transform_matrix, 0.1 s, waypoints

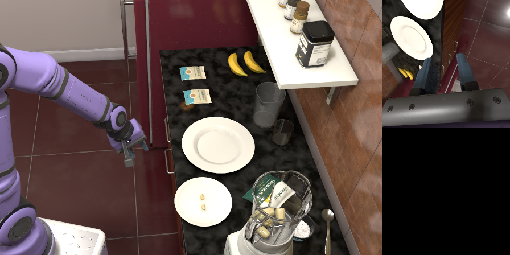R 548 -335 274, 23 -31 -92, -51 77 -39, 35. Camera -294 -615 1360, 66 9 -74, 19 -98 4
matrix: -0.826 -0.513 0.233 0.548 -0.564 0.766 -0.310 -0.335 -0.019 -0.388 -0.922 0.274; gripper: 0.035

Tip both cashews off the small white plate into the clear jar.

matrix: -0.820 -0.512 0.255 0.552 -0.571 0.752 -0.329 -0.339 -0.023 -0.415 -0.909 0.265
